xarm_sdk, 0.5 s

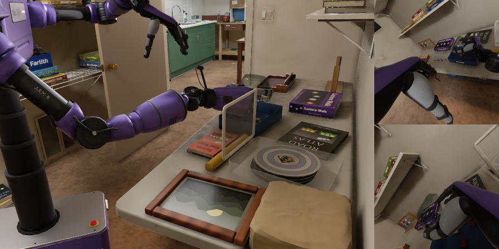R 1127 -206 175, 85 52 -10, 53 -85 -1, 85, tips 26 6 218, 26 157 220, 11 79 110, -17 76 98, -38 74 89. L 764 76 343, 0 0 -100, -100 0 0, 168, tips 26 19 216, 37 -182 218, 7 -183 219, -22 -184 213, -49 -181 180. Camera 417 -1417 575, 26 88 -39, 95 -30 -4
right.set_servo_cartesian([1126.7, -205.7, 175.0, -174.5, -84.2, 26.2])
right.set_gripper_position(432)
right.move_thumb(26.3, 6.3, 218.3)
right.move_index(26.4, 156.7, 219.6)
right.move_middle(11.0, 79.2, 109.7)
right.move_ring(-17.3, 75.5, 97.8)
right.move_little(-38.4, 73.6, 88.9)
left.set_servo_cartesian([763.6, 75.7, 343.2, 180.0, 0.0, -89.9])
left.set_gripper_position(850)
left.move_thumb(26.4, 18.7, 216.2)
left.move_index(36.8, -182.5, 218.3)
left.move_middle(7.0, -183.1, 219.2)
left.move_ring(-21.9, -183.9, 212.8)
left.move_little(-49.1, -180.8, 180.0)

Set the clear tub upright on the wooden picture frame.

right.set_servo_cartesian([1071.8, -230.0, 180.3, -178.5, -66.3, 30.9])
right.set_gripper_position(357)
right.move_thumb(26.4, 23.1, 218.3)
right.move_index(27.2, 141.1, 220.1)
right.move_middle(11.0, 79.3, 109.7)
right.move_ring(-17.6, 76.0, 97.2)
right.move_little(-37.6, 73.6, 89.0)
left.set_servo_cartesian([763.5, 75.7, 343.5, 180.0, 0.0, -89.9])
